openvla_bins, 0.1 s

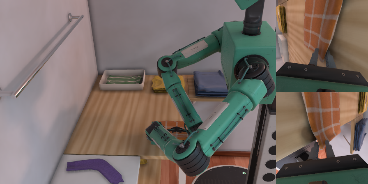R 296 228 1537, 11 24 97, 3 -97 23, 22. L 102 227 1562, 11 24 97, -4 97 -23, 22. Base. Camera 1807, -6 -86 -51

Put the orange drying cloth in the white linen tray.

128 129 125 127 128 128 50 128 128 125 127 128 128 52 128 128 128
